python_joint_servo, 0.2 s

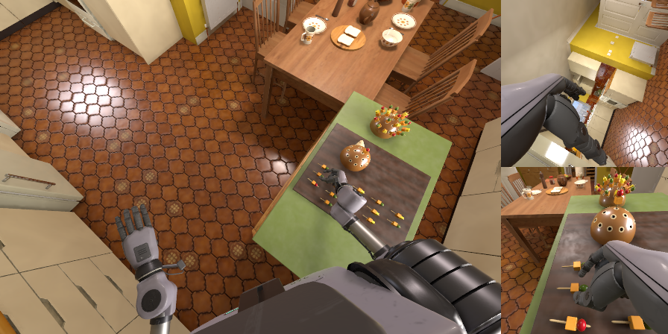R joints -42 29 107 -19 -38 124, 287 -438 40, 49 30 -82, 29 -94 -17, 15, tips 15 26 124, 22 67 126, 5 44 74, -11 40 66, -27 37 59. L joints -49 22 130 -83 -24 71, 331 315 260, 68 42 -61, -73 29 -62, 96, tips 15 12 123, 26 -105 124, 5 -106 125, -16 -106 122, -40 -102 103. Torso joints 636. Base. Camera 209 -19 840, 29 -11 -95, -35 -94 0
right.servo_j([-0.734, 0.502, 1.873, -0.326, -0.655, 2.171])
right.gripper.move(0.015)
right.move_thumb(0.015, 0.026, 0.124)
right.move_index(0.022, 0.067, 0.126)
right.move_middle(0.005, 0.044, 0.074)
right.move_ring(-0.011, 0.040, 0.066)
right.move_little(-0.027, 0.037, 0.059)
left.servo_j([-0.848, 0.392, 2.269, -1.449, -0.417, 1.245])
left.gripper.move(0.096)
left.move_thumb(0.015, 0.012, 0.123)
left.move_index(0.026, -0.105, 0.124)
left.move_middle(0.005, -0.106, 0.125)
left.move_ring(-0.016, -0.106, 0.122)
left.move_little(-0.040, -0.102, 0.103)
torso.move(0.636)
base.move(0.000, 0.000, 0.000)

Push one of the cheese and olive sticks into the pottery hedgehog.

right.servo_j([-0.691, 0.454, 1.835, -0.325, -0.659, 2.128])
right.gripper.move(0.013)
right.move_thumb(0.016, 0.028, 0.124)
right.move_index(0.022, 0.065, 0.126)
right.move_little(-0.028, 0.037, 0.059)
left.servo_j([-0.848, 0.392, 2.269, -1.450, -0.416, 1.246])
